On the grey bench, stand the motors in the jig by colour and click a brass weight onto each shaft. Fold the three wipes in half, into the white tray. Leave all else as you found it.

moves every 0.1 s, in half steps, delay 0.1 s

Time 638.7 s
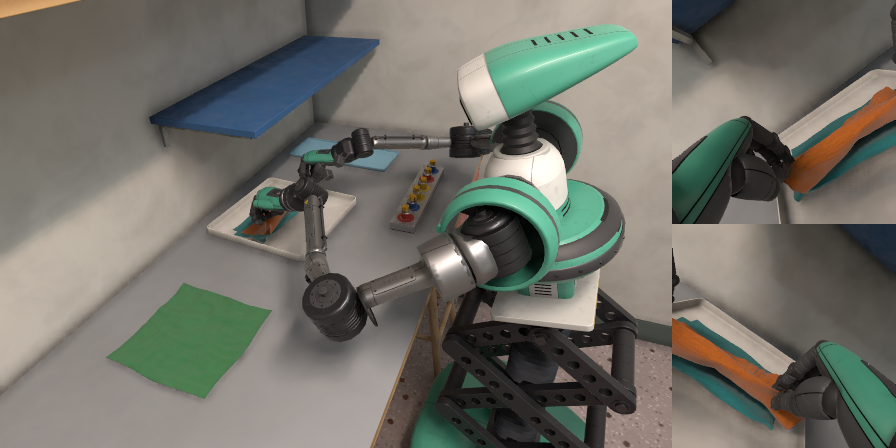C534 R468668555463592508415463537000t515539626i522554627m504553628r488547621l472549609e587649573 L446670512472592526579538451000t515448619i522441625m504444625r488448622l472446609e493647404

R514504495 L509502491
R516504493498500496500 L513502491498500496500
R519504491498500496500 L517506489498500496500
R521504489498500496500 L521506487498500496500
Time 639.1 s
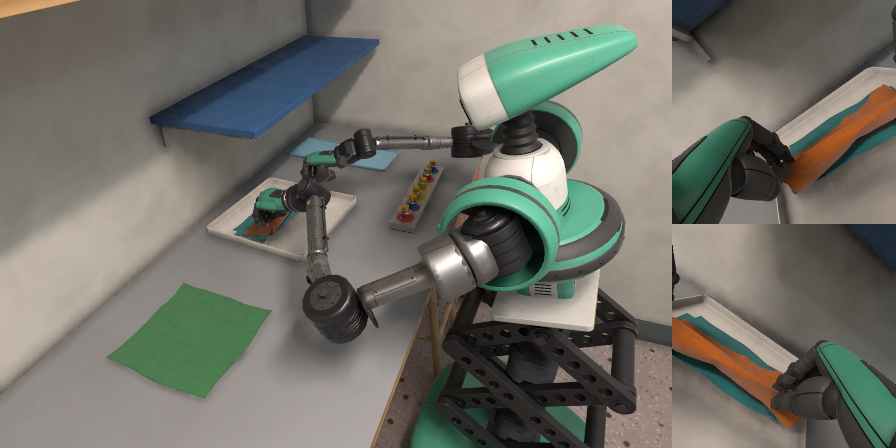C534 R471669553465593507414465537000t515539626i522554627m504553628r488547621l472549609e588649574 L449670511474593525580535451000t515448619i522441625m504444625r488448622l472446609e493647403

R523508488498500494500 L523508486498500496500
R523508488498500494500 L523508486496500494500
R523508488498500496500 L521508487
R523508488498500496500e514494507 L521508487498500496500
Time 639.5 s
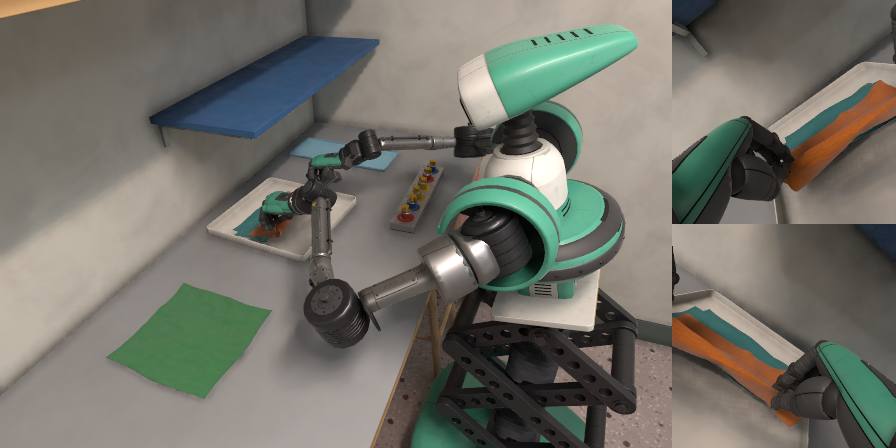C534 R476671551468594505413468537000t515539626i522554627m504553628r488547621l472549609e591649575 L454672508477595523581532450000t515448619i522441625m504444625r488448622l472446609e494647400

R521510491498500496500 L519510487498500496500
R521510491498500496500 L519510489
R519512491 L517512489498500498500i497530484
R519510491498500498500 L517512489498500498500
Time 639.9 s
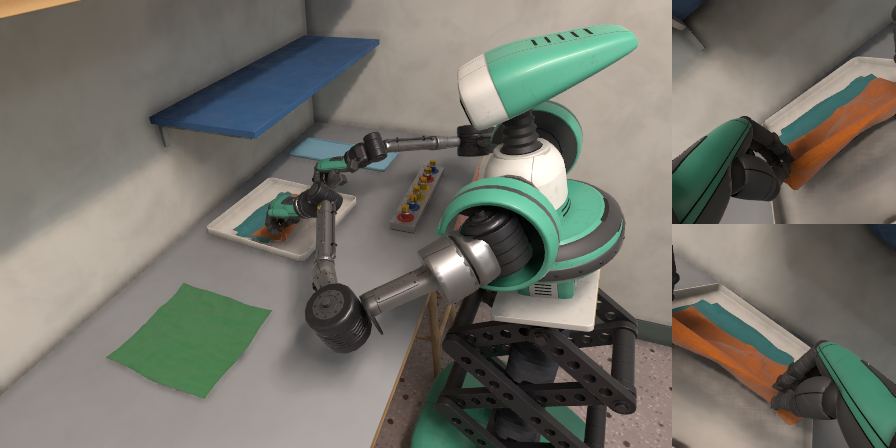C534 R480673549470595504412470538000t515539626i522554627m504553628r488547621l472549609e593649576 L458674506479595523581530450000t515448619i522441626m504444625r488448622l472446609e495648398

R517510491498500498500 L517512489498500496500
R517510491 L517512489r500501500
R516510493500500498500 L513508491
R512506495 L512506493498500498500
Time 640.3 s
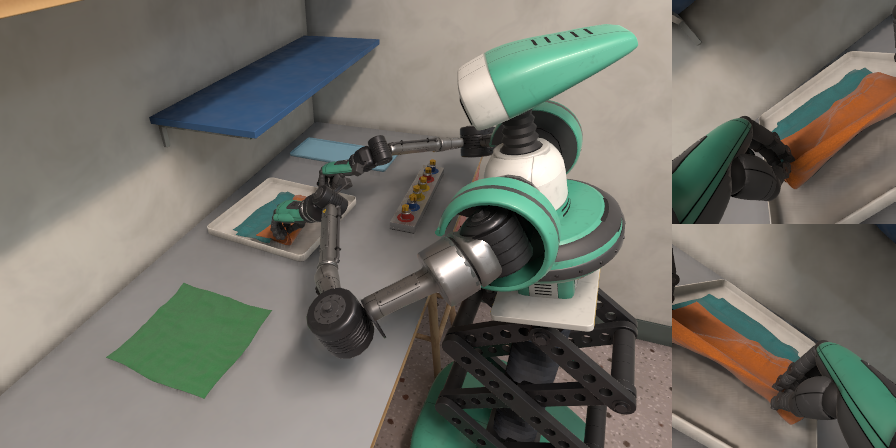C534 R483675547471596503412472538000t515539626i522554627m504553628r488547621l472549609e596649576 L461677504480596522582528450000t515448619i523441626m504443625r488449622l472446609e496649396

R508504497500500498500 L508504495
R506502498 L506504496
L502502498
hold
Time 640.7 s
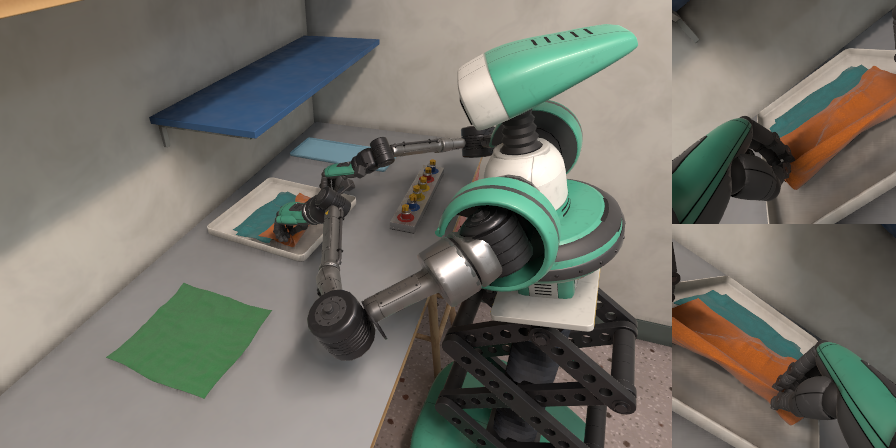C534 R485676546471596503412472538000t515539626i522554627m504553628r488547621l472549609e596650576 L462677504481596521582527450000t515448619i523441626m504443625r488449622l472446609e496650396

hold
R496492504 L496492500500500502500
R492484507500500502500 L492482503502500502500
R487470509502500506500 L486470507504500506500e492486503
R481462511505498508500 L481460511505500508500
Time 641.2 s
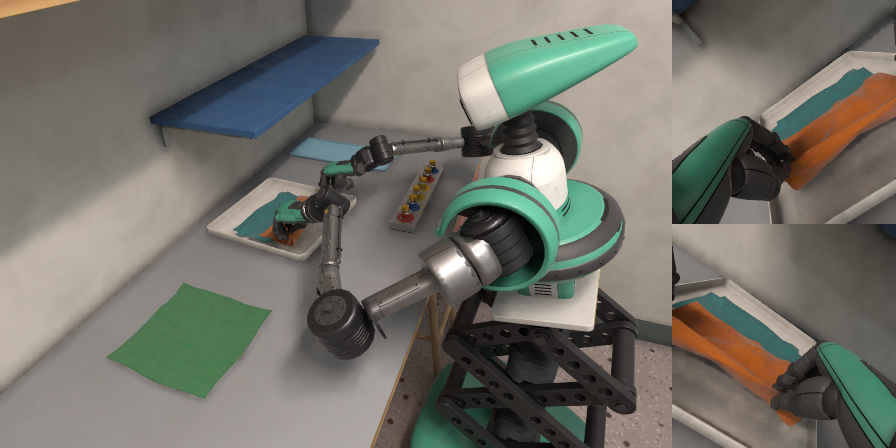C534 R483673547470595504412471538000t515539626i522554627m504553628r488547621l472549609e595649576 L461675505480595522582529450000t515448619i523441626m504443625r488449622l472446609e495648396

R475452514505498510500 L473450514505500510500
R471446516505500512500 L469444516507502512500
R467442518507500512500 L465442518507502512500
R465442520507500514500e478484499 L463440520507500514500
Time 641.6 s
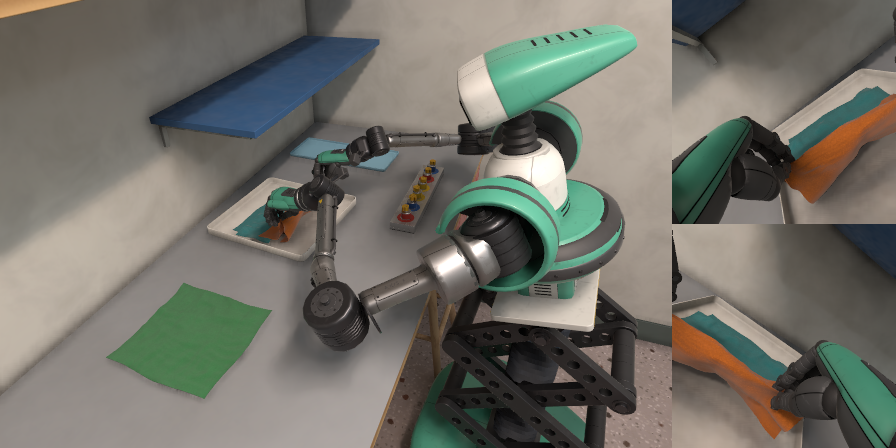C534 R477664550464593507414464536000t515539626i522554627m504553628r488547621l472549609e592647576 L455664508473593526579537451000t515448619i523441626m504443625r488449622l472446609e493646399

R461444521507500514500e478482499 L459442521509498513500
R459448523507500514500 L457446523509500513500
R457452523507500514500 L454452525507500514500
R456456525507500514500 L450460525507500514500
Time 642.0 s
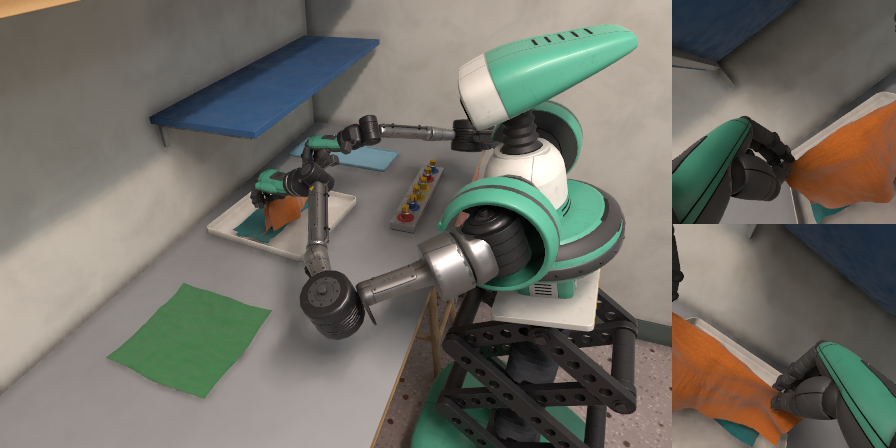C534 R469653555456589511418455534000t515539626i522554627m504553628r488547621l472549609e587644575 L446654512465589530575546453000t515448619i523441626m504443625r488449622l472446609e492643403

R450466527507500512500 L446470530507500512500
R446476530507500512500 L442480530507500512500e494490530
R444486532505500510500 L440488532507500510500e494490532
R444492532505500510500 L442494532505500508500
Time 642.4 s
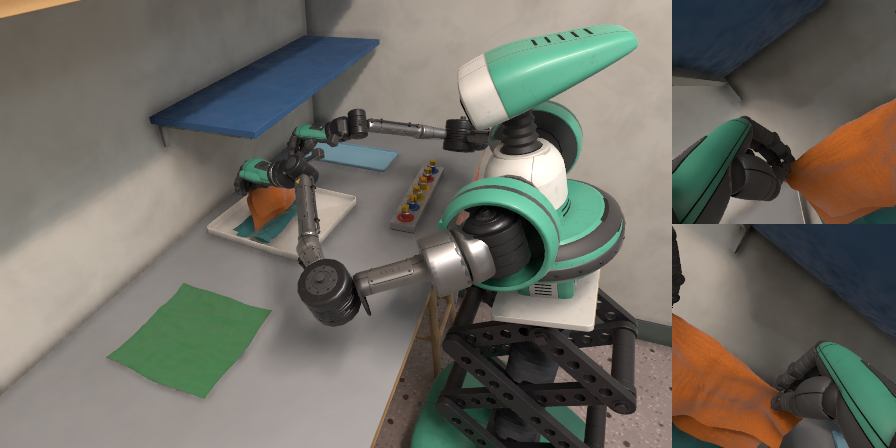C534 R458648560450585514421448532000t515539626i522554627m504553628r488547621l472549609e581644573 L434650518459585534572553455000t515448619i523441625m504443625r488449622l472446609e491641410

R444494532505500510500 L446500530505500508500
R448500529e469494484 L450504527
R456506525502500506500e473494486 L459512521502500504500
R465512520e479496487 L469516516
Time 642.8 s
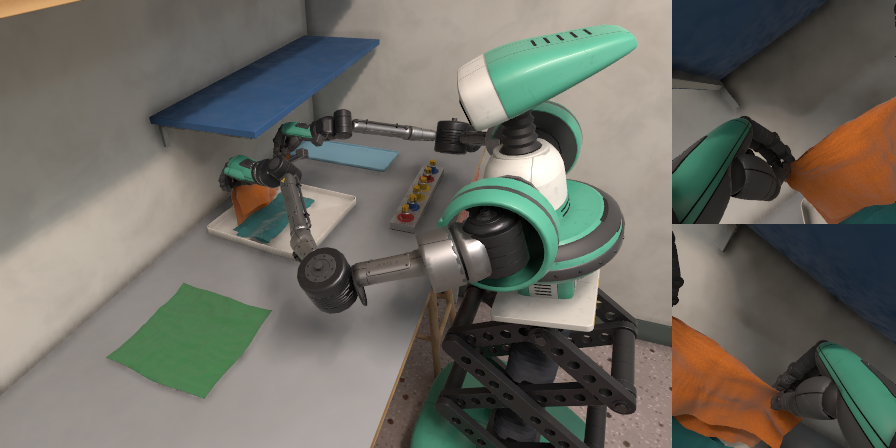C534 R447648565446583516423444531000t515539626i522554627m504553628r488547621l472549609e574643570 L424651524456583535570556455000t515448619i523441625m504443625r488449622l472446609e490640417

R477520514 L481524509
R485522511500502500500 L490528505500500498500
R494528504498500498500 L500532498498500496500
R500530500498500496500 L506532496498500494500
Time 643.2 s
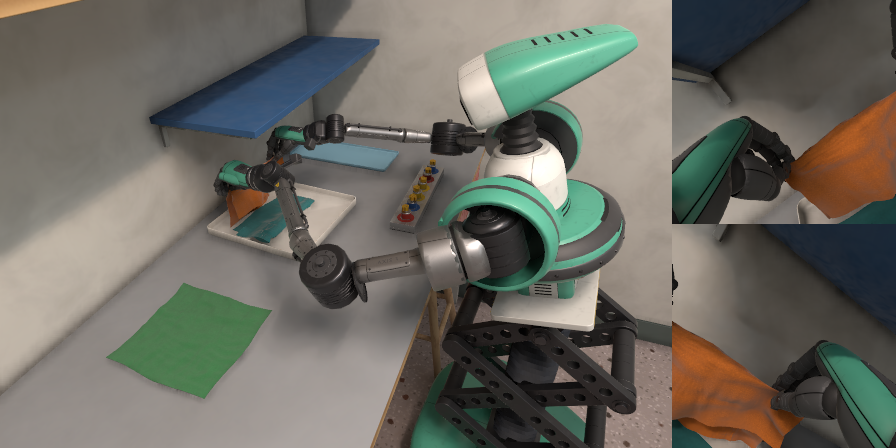C534 R444653567446583515423444532000t515539626i522554627m504553628r488547621l472549609e572644568 L422656525457584535571555455000t515448619i523441625m504443625r488449622l472446609e491642419

R508532497498500494500 L512532493496500494500
R514530493497500492500 L515530491495500492500
R517528491495500492500 L519530489495500492500
R519528491495500492500 L521528487495500490500
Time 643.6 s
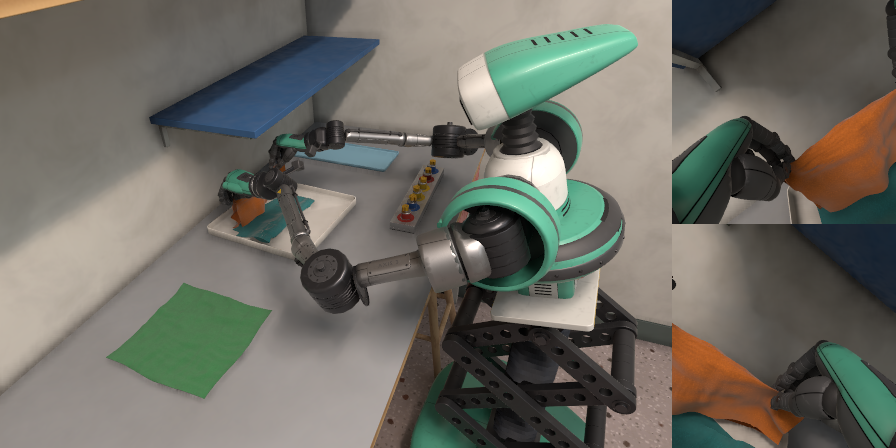C534 R446660566450586514421449533000t515539626i522554627m504553628r488547621l472549609e573646568 L425663524462586532573550454000t515448619i523441625m504443625r488449622l472446609e492644417

R521528489495500492500 L523526486493500490500
R521524489495500490500 L523524486493500490500
R523522488493500490500 L525524484493500488500
R525522488493500490500 L525520484493500488500e497498484
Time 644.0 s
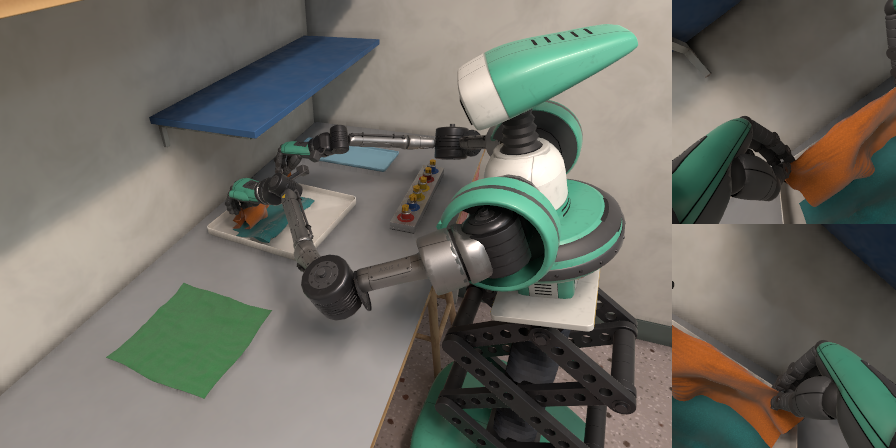C534 R450665564456589511418455535000t515539626i522554627m504553628r488547621l472549609e576647569 L430668521468590529577543452000t515448619i523441626m504443625r488449622l472446609e492645415

R527522486495500488500 L527518484493500488500e497496486
R527518486495500488500 L527518484493500488500e499498486
R527516486493500488500 L527518484493500488500
R527518486493500488500 L527518484493500488500
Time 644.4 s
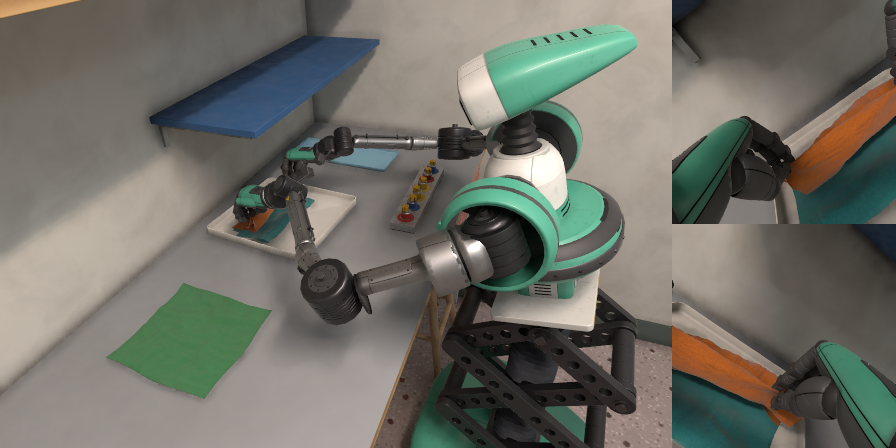C534 R456670561463592507415463536000t515539626i522554627m504553628r488547621l472549609e578648570 L436673518475594525580534450000t515448619i523441626m504443625r488449622l472446609e492645412

R527516486493500488500 L527514484493500488500
R525516486493500488500e510494507 L527512484495500490500
R525514486493500488500 L527512484495500490500
R525514488495500488500 L527512484493500490500
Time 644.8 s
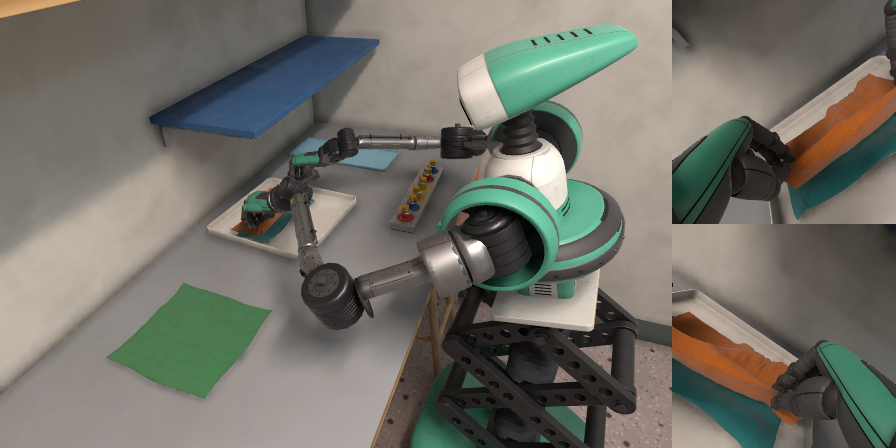C534 R461673558470595503412471538000t515539626i522554627m504553628r488547621l472549609e580647571 L442676515482596522582527449000t515448619i523441626m504443625r488449622l472446609e492646409

R525514486495500488500 L525512486493500490500
R525514486493500488500 L525512486495500490500
R525514488493500490500 L525512486495500490500
R523512488495500490500 L523510486495500492500
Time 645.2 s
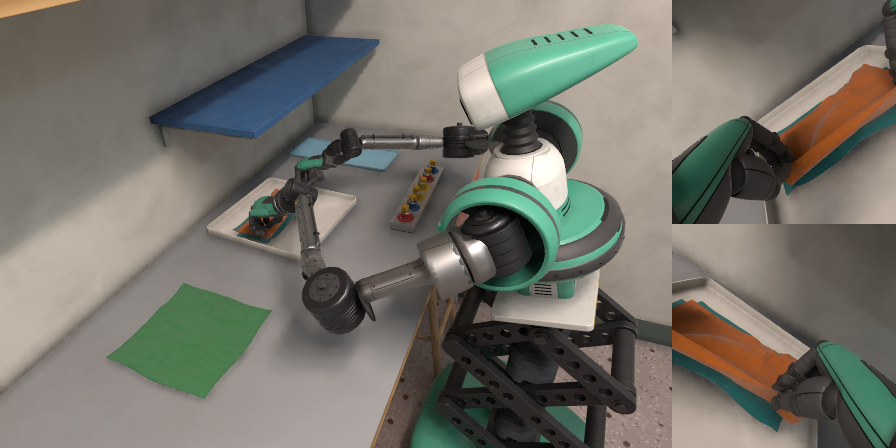C534 R467676556477597500410479539000t515539626i522554627m504553628r488547621l472549609e582648572 L447679512489598518584519449000t515448619i523441626m504443625r488449622l472446609e493647408

R521512489495500490500 L523508486495500492500
R519510489495500490500 L521508487495500492500
R517508491495500492500 L519508489496500494500
R514506493 L515508491496500496500
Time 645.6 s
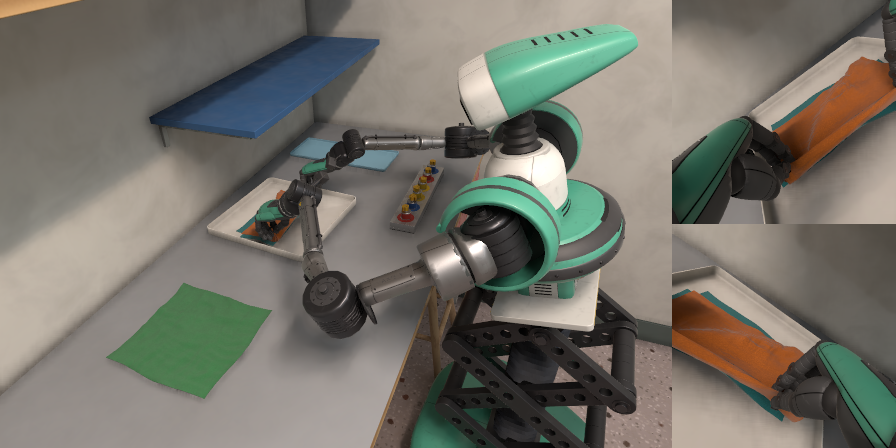C534 R471679553483599497409486539000t515539626i522554627m504553628r488547621l472549609e583648572 L452680510493599516585514448000t515447619i523441626m504443625r488449622l472446609e493647406

R510506495498500496500 L510506495498500496500
R506504498 L506504496
hold
hold
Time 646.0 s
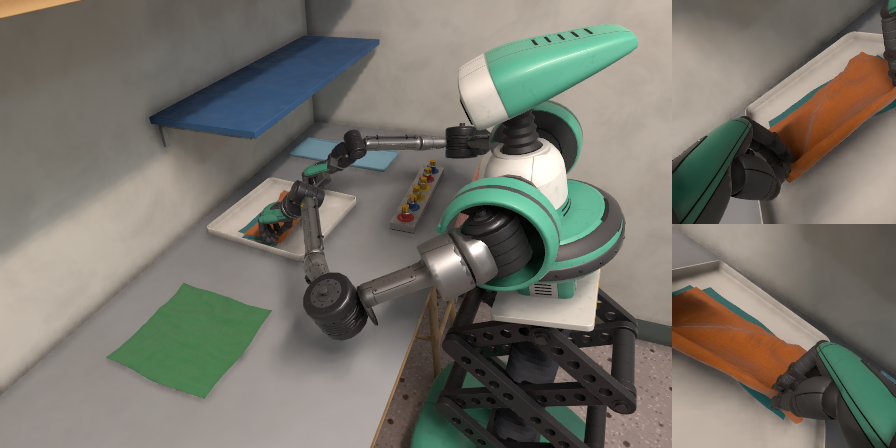C534 R472680553485599496409488539000t515539626i522554627m504553628r488547621l472549609e583648572 L453681509495599515585512448000t515447619i523441626m504443625r488449622l472446609e493648405

hold
R500494500 L498494500
R500488502502500502500 L494488502500500502500
R496478502502500506500 L490480505502500506500
R494470504505500508500 L488474507503502508500e494486502
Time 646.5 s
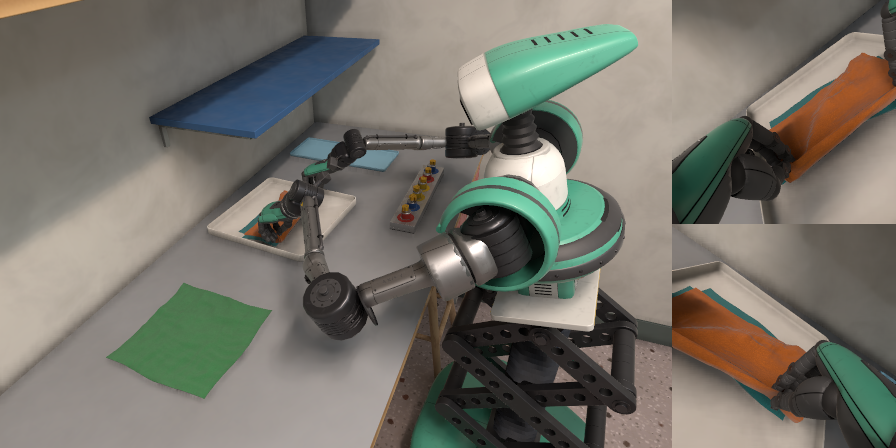C534 R472678553484599497409487539000t515539626i522554627m504553628r488547621l472549609e583648572 L452680509494599515585513448000t515447619i523441626m504443625r488449622l472446609e493647406

R492460505505500510500 L485464509505502510500e492484503
R490454507507500512500 L481458509505500512500e492484505
R485450509509500515500 L479452511507500514500
R481444511511500519500 L477446512509500517500
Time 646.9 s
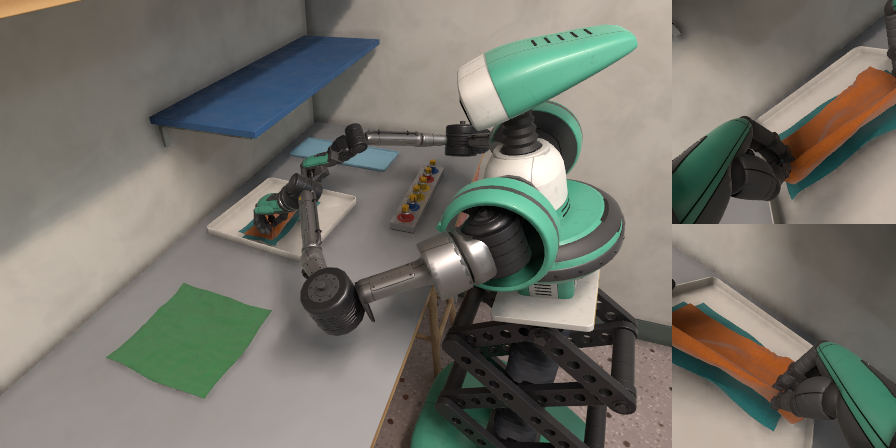C534 R470670554477597500410479539000t515539626i522554627m504553628r488547621l472549609e583646573 L449673511487598518583521448000t515447619i523441626m504443625r488449622l472446609e492644407

R479442511511500521500e500486506 L475442512511500519500
R479440511511500521500 L477440512513500521500
R483438511511498521500 L479438511511500521500
R486438507509498519500 L485438509511500521500
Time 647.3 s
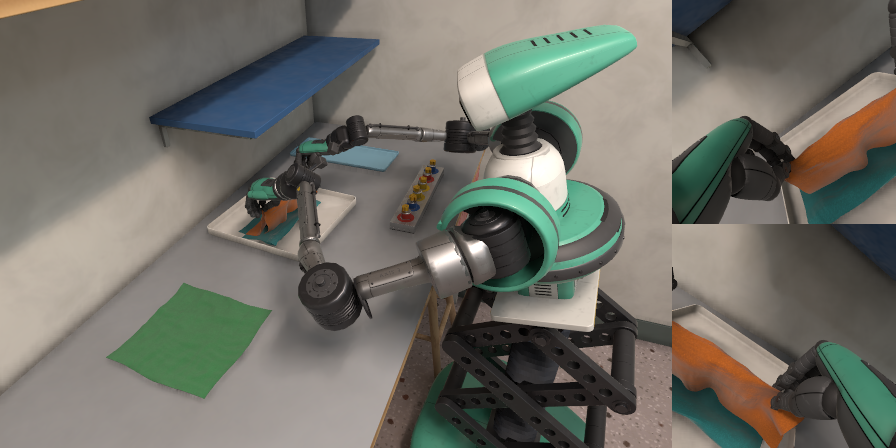C534 R465659556463593508414463536000t515539626i522554627m504553628r488547621l472549609e583644574 L443661514474593525579536450000t515447619i523441626m504443625r488449622l472446609e491642407

R498440502507500514500 L496438502509500517500
R512446493505500510500 L508444495507500512500
R529456484502500504500 L523452486e497482484
R544468475498500498500 L539462477500500498500
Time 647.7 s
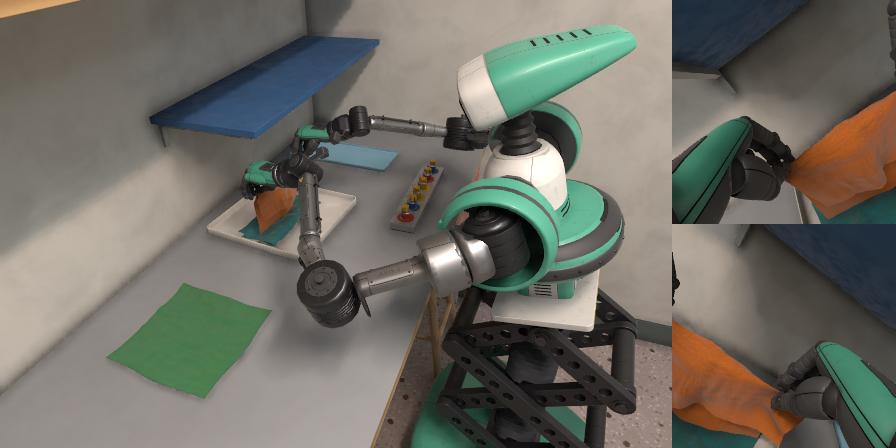C534 R465647556455588512418454534000t515539626i522554627m504553628r488547621l472549609e584642575 L443649514465589530575546453000t515447619i523441626m504443625r488449622l472446609e490640406

R556478468495500490500 L556474468495500492500
R564488464493500486500 L564486464493500488500
R568494464491500483500e523484513 L570494461491500485500
R570498461489500481500e523484513 L570500461489500483500
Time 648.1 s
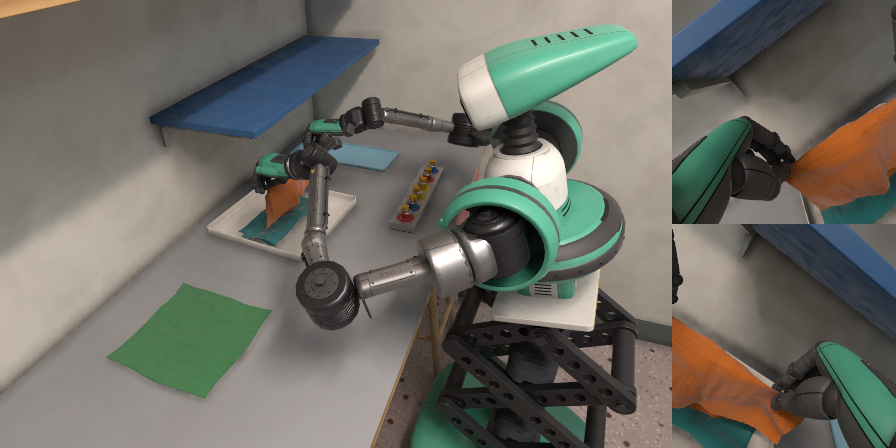C534 R477643550460591509416460536000t515539626i522554627m504553628r488547621l472549609e588640577 L454644508469591528577541452000t515447619i523441626m504443625r488449622l472446609e491638401

R572502461491500481500e521486511 L572502461489500481500
R570504463491500481500 L570506461489500479500
R564506466489500479500 L566508464489500479500e499490486
R558508468489500481500 L560510466489500481500
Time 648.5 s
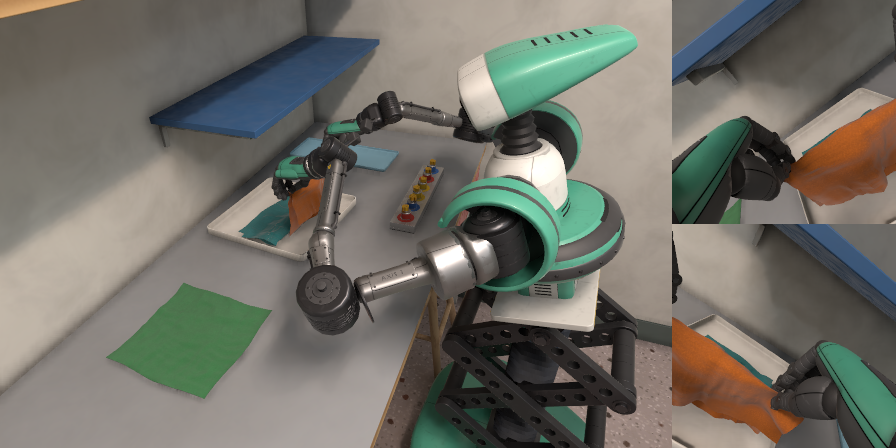C534 R491644543472596503412473538000t515539626i522554627m504553628r488547621l472549609e592638579 L469645501481596522582527449000t515447619i523441626m504443625r488449622l472446609e491637398

R550508473491500485500 L550510471489500485500
R541508479493500486500 L541508477491502487500
R527506486495500490500 L529506484493502490500
R515504491498500494500 L517504491496500494500
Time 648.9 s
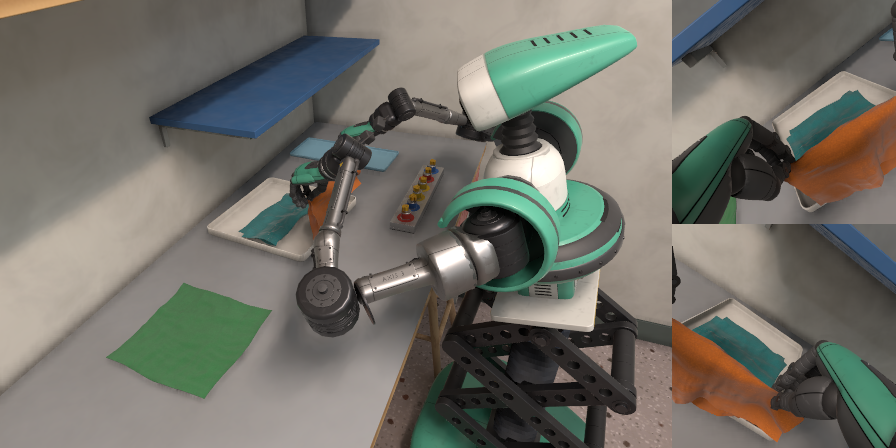C534 R501646538482598497409484539000t515539626i522554627m504553628r488547621l472549609e594637580 L479647495491598516584516448000t515447619i523441626m504443625r488449622l472446609e491636396

L508502495498500496500
hold
R500498500500498498500
hold
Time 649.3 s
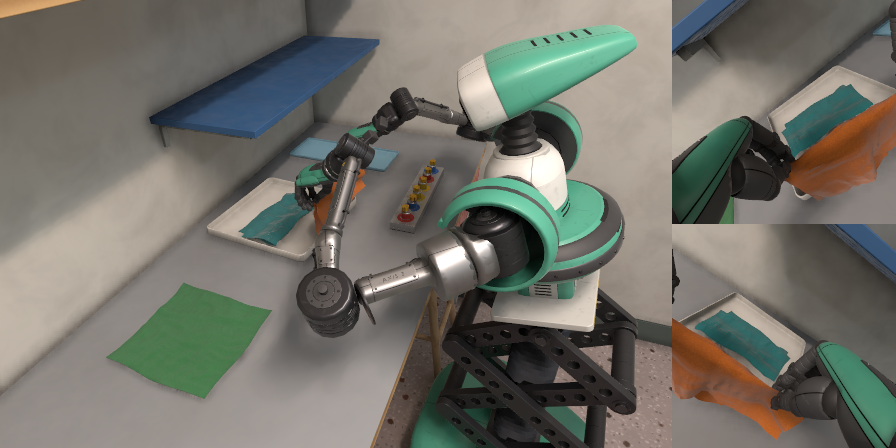C534 R503646537483599497409486539000t515539626i522554627m504553628r488547621l472549609e594637580 L480648495493599515584514448000t515447619i523441626m504443625r488449622l472446609e491636396

hold
hold
hold
hold
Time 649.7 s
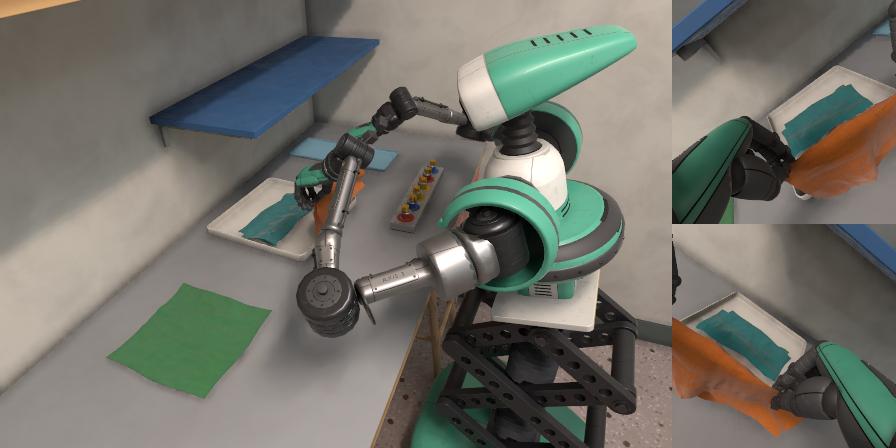C534 R503646537484599497409487539000t515539626i522554627m504553628r488547621l472549609e594637580 L480648495493599515584514448000t515447619i523441626m504443625r488449622l472446609e491636396

hold
R502500500
hold
hold
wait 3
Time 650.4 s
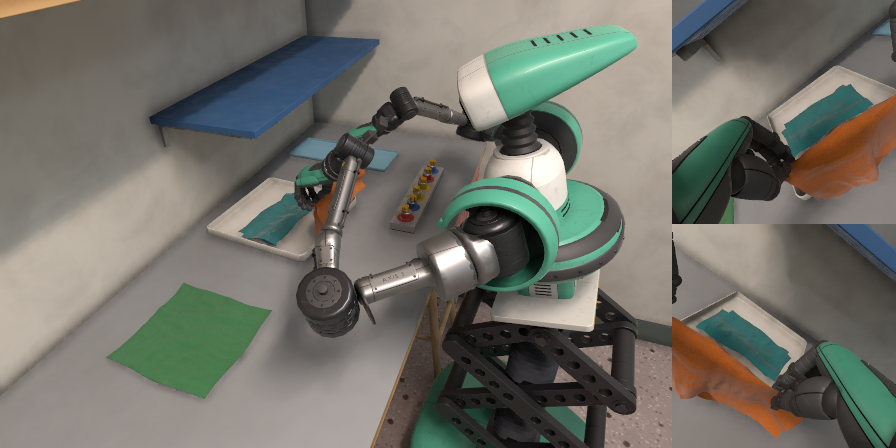C534 R503646537484599497409487539000t515539626i522554627m504553628r488547621l472549609e594637580 L480648495493599515584514448000t515447619i523441626m504443625r488449622l472446609e491636396

hold
R504500500 L504502498
R506502498 L508504495
R512506493500502502500 L512506493500498502500
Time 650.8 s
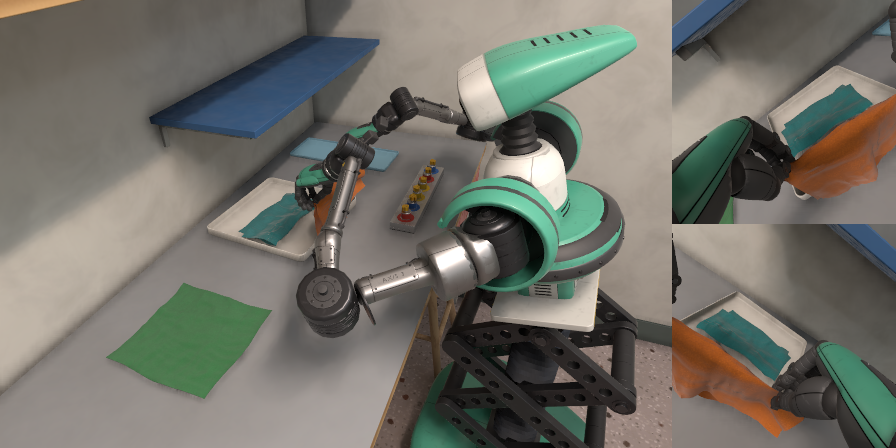C534 R503646537484599497409487539000t515539626i522554627m504553628r488547621l472549609e594637580 L481648494493599515584514448000t515447619i523441626m504443625r488449622l472446609e491636396

R515510491 L513508491502498502500
R517514491500500502500 L515514491502500502500
R513516491500500502500 L513516491502500502500
R506518496502500504500 L508518495
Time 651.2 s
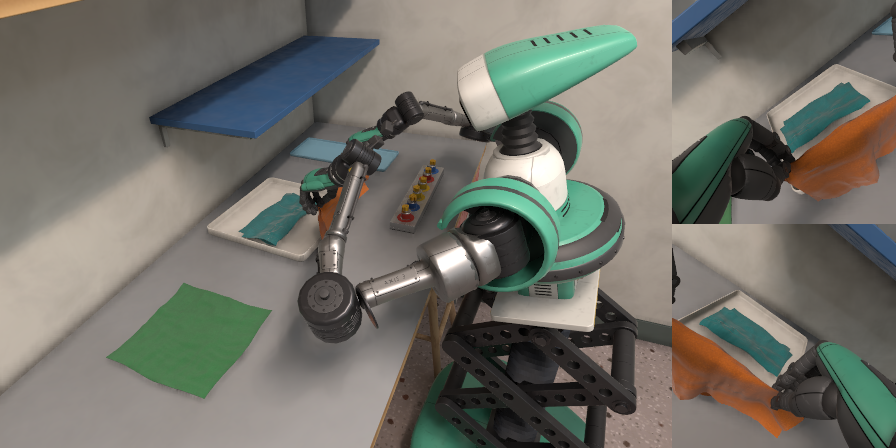C534 R506649535482598497409485539000t515539626i522554627m504553628r488547621l472549609e597638580 L484650493491598516584516448000t515447619i523441626m504443625r488449622l472446609e492638394

R498518502 L498518500500500502500
R489516509502500502500 L486516507500500504500
R479512513502500502500 L479512511
R471510516500500504500 L471510516502500502500
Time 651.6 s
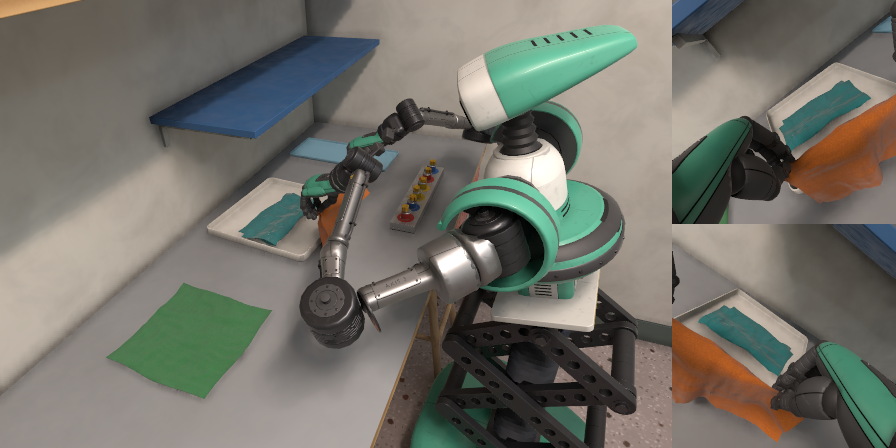C534 R504652537480598499410483539000t515539626i522554627m504553628r488547621l472549609e598640580 L482654494490598517584518449000t515447619i523441626m504443625r488449622l472446609e493639393

R467508518500500504500 L465508518502500502500
R465508520 L463508520
R463508520502500502500e486500497 L465508520500500502500
R463510520e486498497 L465510518500500502500
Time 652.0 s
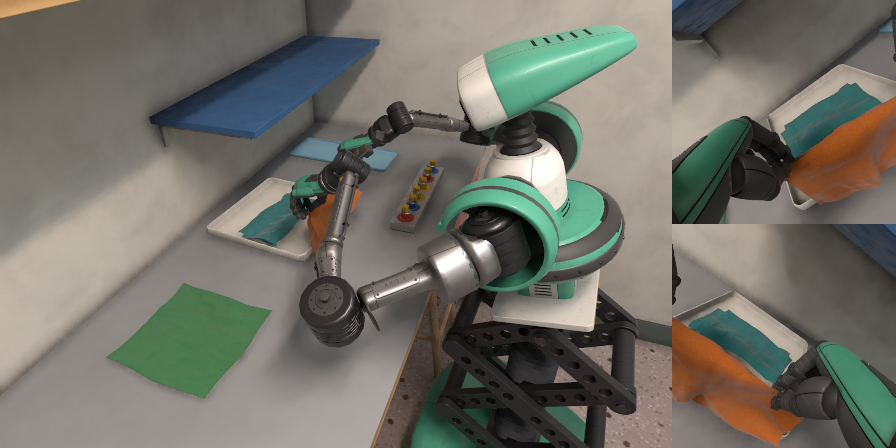C534 R497654540479598499410481539000t515539626i522554627m504553628r488547621l472549609e595641579 L474656498489598518584519449000t515447619i523441626m504443625r488449622l472446609e492640396

R465510520 L465510518502500502500
R465510520500500502500 L463510518502500502500
R465512520 L463512518e497498510
R465514520500502502500 L465514518500500502500
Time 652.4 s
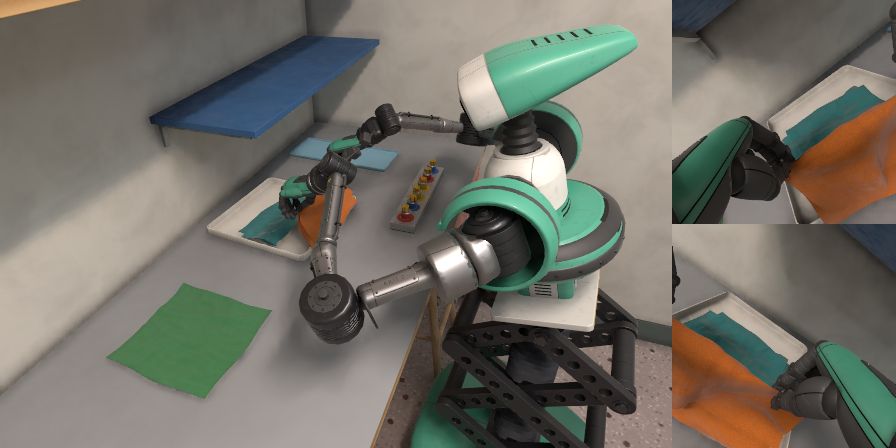C534 R489657544478598499410480539000t515539626i522554627m504553628r488547621l472549609e592642578 L467658502488598518584520449000t515447619i523441626m504443625r488449622l472446609e492641398

R467514520 L465514518
R467516518500500502500 L467516518
R469518520 L467518516
R469520520 L467518516
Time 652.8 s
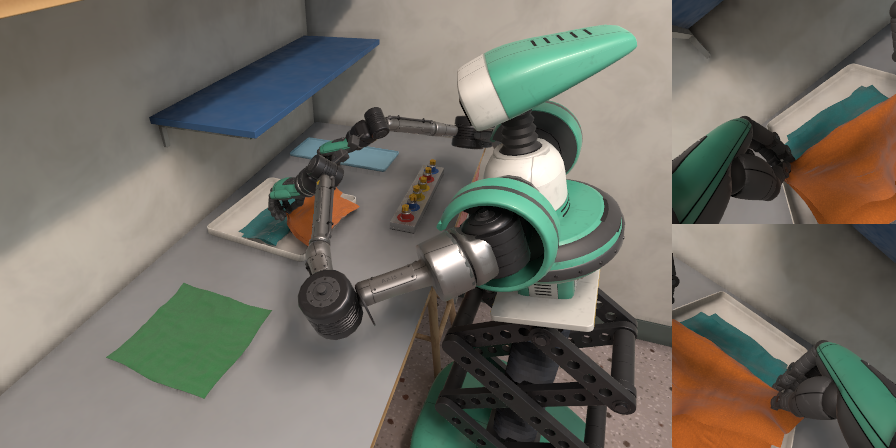C534 R482660548478598499410480539000t515539626i522554627m504553628r488547621l472549609e589643577 L460662505488598518583520449000t515447619i523441626m504443625r488449622l472446609e492642401

R469518518 L467518516
R471520516 L469520516
R473520516 L471520514
R475520516 L473520514
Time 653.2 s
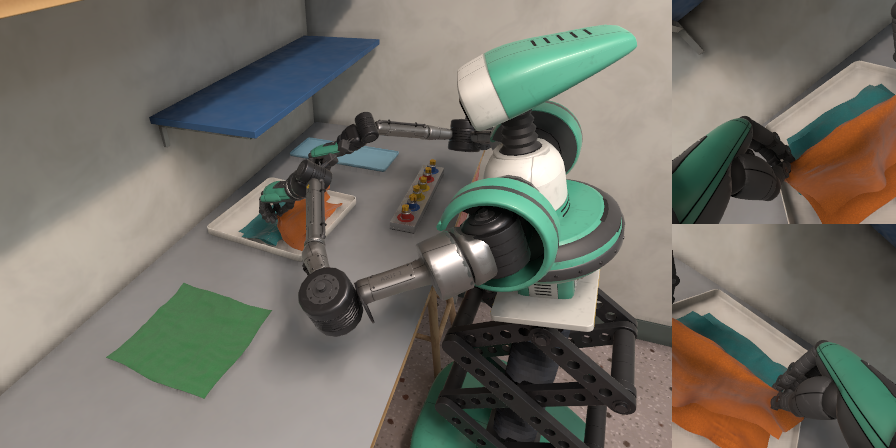C534 R476664551478598499410480539000t515539626i522554627m504553628r488547621l472549609e586645575 L454666508487598518583520449000t515447619i523441626m504443625r488449622l472446609e492643404

R475518516 L475518514
R479516513 L479516511
R485512511 L483512509
R490508507 L488508505
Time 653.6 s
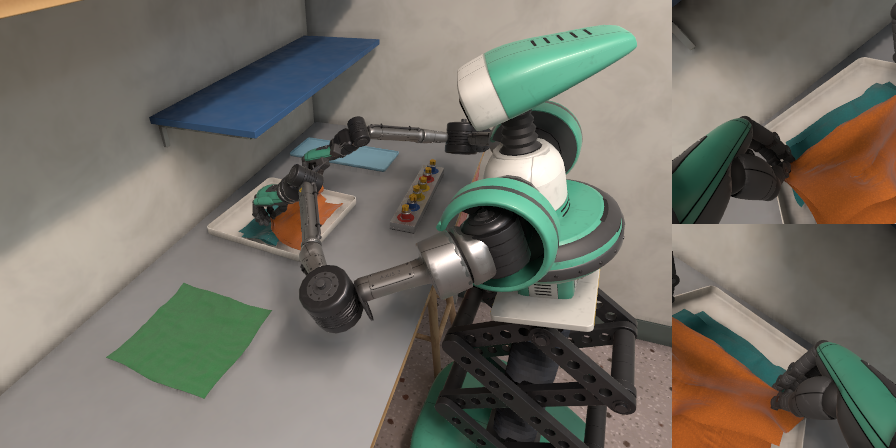C534 R471668553478598499410480539000t515539626i522554627m504553628r488547621l472549609e583646573 L449669511488598518583520449000t515447619i523441626m504443625r488449622l472446609e492644407

R494504504 L492504503
hold
hold
L500500498
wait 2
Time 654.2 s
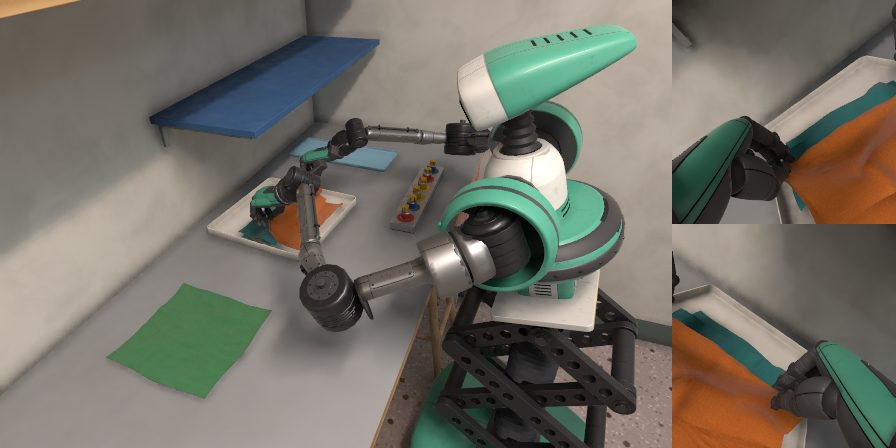C534 R470669554478597499410480539000t515539626i522554627m504553628r488547621l472549609e583646573 L448670511487597518583520449000t515447619i523441626m504443625r488449622l472446609e492644407

R502496500 L502496498
R506492498e504492506 L504492498
R510488495502500502500e506490506 L508484495
R516486493 L512480493
R519484489 L513476491
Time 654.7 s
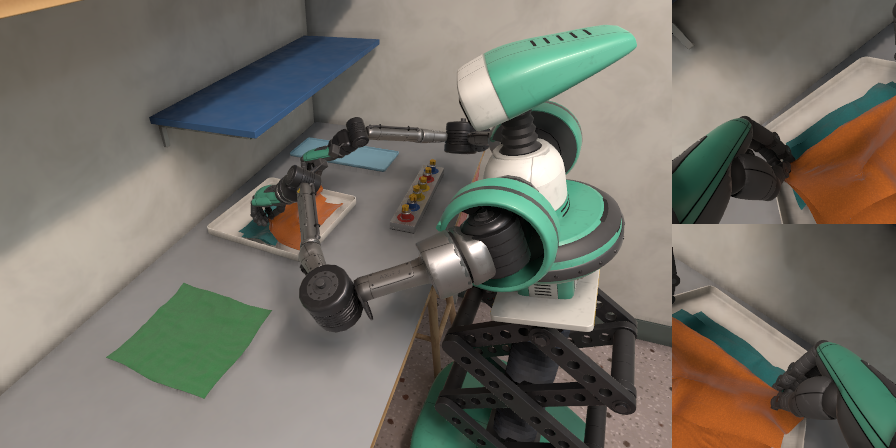C534 R471667553477597500410479539000t515539626i522554627m504553628r488547621l472549609e584645574 L449668511487597518583521449000t515447619i523441626m504443625r488449622l472446609e492643407

R521482487 L517478489
R523482486 L519478489500500502500
R525484486 L523480486e497490484
R527488484 L525484486500500500500e497490484
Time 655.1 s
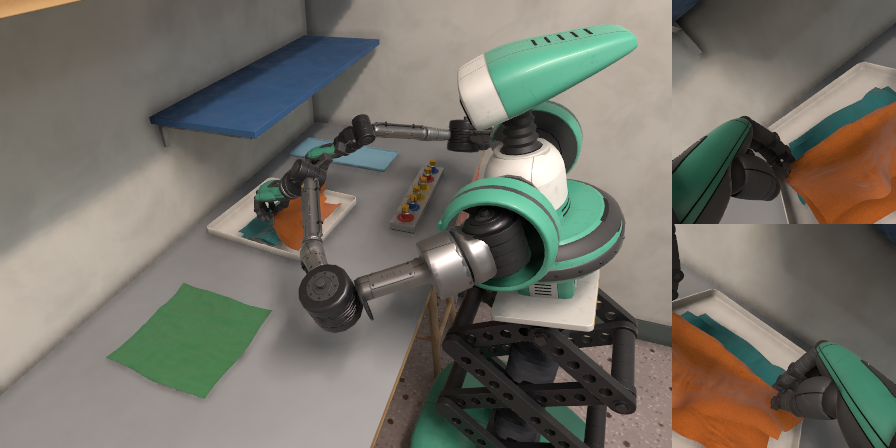C534 R476664551477597500410478539000t515539626i522554627m504553628r488547621l472549609e587644575 L453664509486597519583521449000t515447619i523441626m504443625r488449622l472446609e491642404

R527492486 L525486486
R525498486 L525492486
R523502486 L523494486
R519504489 L519498487
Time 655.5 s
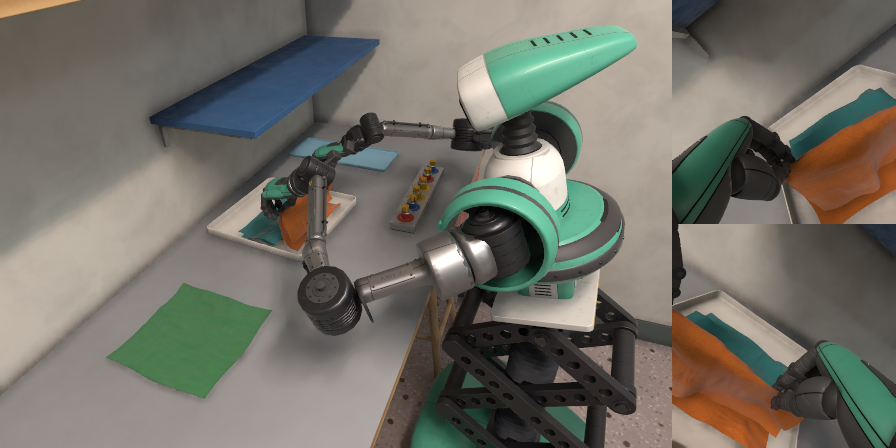C534 R481663548476597500410478539000t515539626i522554627m504553628r488547621l472549609e590644576 L458662506487597519583521449000t515447619i523441626m504443625r488449622l472446609e491642402

R515502491 L515498491
R512502495 L512500493
R508502497 L508500495
hold
